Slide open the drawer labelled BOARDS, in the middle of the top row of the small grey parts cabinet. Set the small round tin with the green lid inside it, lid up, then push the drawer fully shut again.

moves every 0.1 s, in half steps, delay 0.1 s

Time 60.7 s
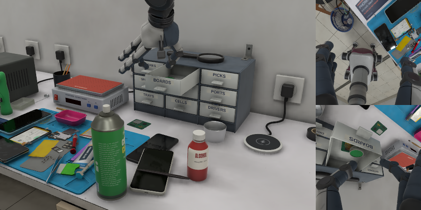C523 R501557463495585553401500490045t500468645i523597634m500531647r477597634e466442407 L370540439500600500596500528126t500576645i523426647m500426647r477426647e315462385

R471522464521520499500i500504496r500504496
R482542481518516499500
R494550497510510499500
R504544507i500505496r500505496
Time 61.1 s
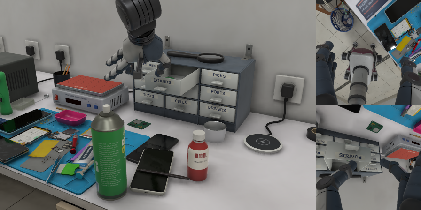C523 R494562455503575566400500505045t500467645i523598634m500531647r477598634e460446411 L370540439500600500596500528126t500576645i523426647m500426647r477426647e315462385

R504524507
hold
R500500500501500501500i500504497r500504497
hold
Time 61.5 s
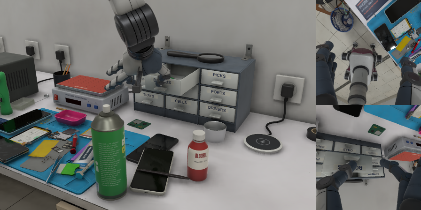C523 R495567456505574567400501506045t500467645i523601631m500531647r477601631e460451414 L370540439500600500596500528126t500576645i523426647m500426647r477426647e315461385

hold
R511500517
R520500536
R529502555
